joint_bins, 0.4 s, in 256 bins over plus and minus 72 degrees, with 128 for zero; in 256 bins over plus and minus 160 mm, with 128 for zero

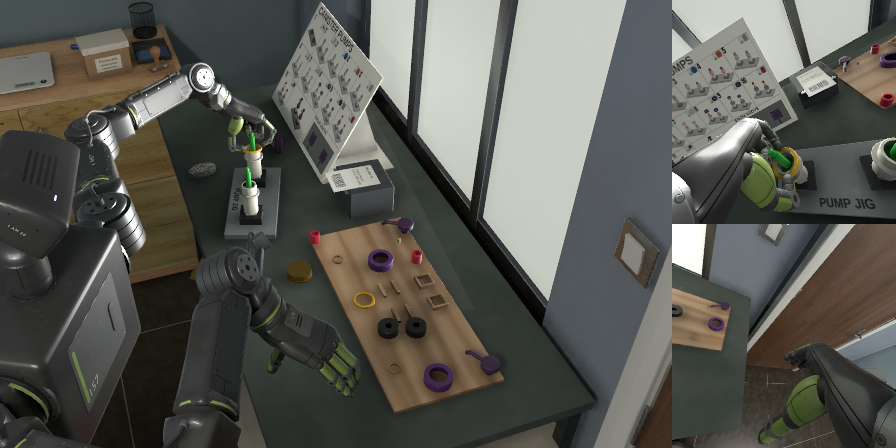R joints 107 19 -77 111 -106 102 -92, 426 -2 281, 0 0 -100, 100 0 0, 96, tips 15 -12 123, 21 106 124, 4 106 125, -13 107 122, -28 104 102. L joints 100 123 -93 66 109 -64 -28, 147 765 113, 9 -16 -98, -86 -51 0, 24, tips 16 -20 107, 16 -73 108, 6 -45 63, -10 -42 56, -22 -42 51. Torso joints 422. Base. Camera 565 -705 1183, -11 75 -65, 99 15 0

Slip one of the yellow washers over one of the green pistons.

128 128 128 128 128 128 128 255 128 128 128 128 128 128 128 128 128 128 128 128 128 128 128 124 131 127 140 118 138 133 25 128 128 128 128 128 128 128 128 128 128 128 128 128 128 128 128 128 128 128
